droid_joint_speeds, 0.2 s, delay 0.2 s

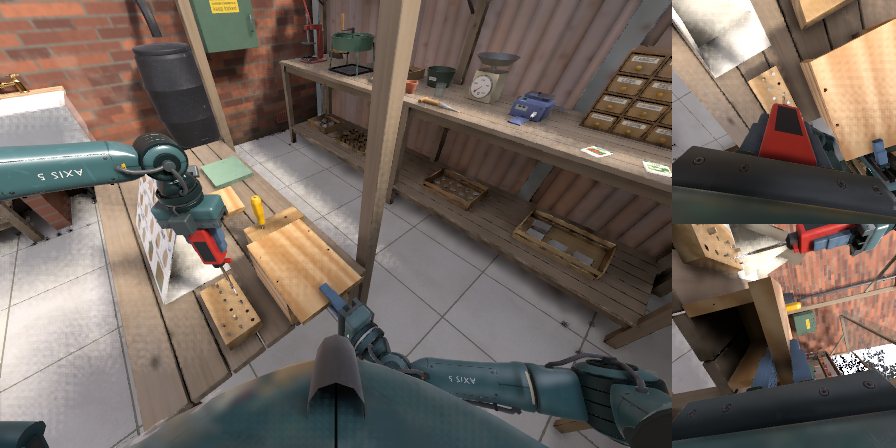R joints 29 33 -89 102 -79 -43 27, 404 24 129, 78 63 0, 0 0 100, 18. L joints 103 55 -113 103 -84 76 -133, 454 271 237, -1 -1 -100, 0 -100 1, 42. Torso joints 481. Base. Head 0 44. Camera 112 0 633, 72 0 -70, 0 -100 0

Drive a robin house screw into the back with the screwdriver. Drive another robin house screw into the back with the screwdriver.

[0.00, 0.00, 0.00, 0.00, 0.00, 0.00, 0.01, 1.00, 0.17, -0.19, 0.13, -0.07, 0.08, 0.25, 0.04, 0.71, 0.000, 0.000, 0.000, 0.00, 0.00, 0.00]
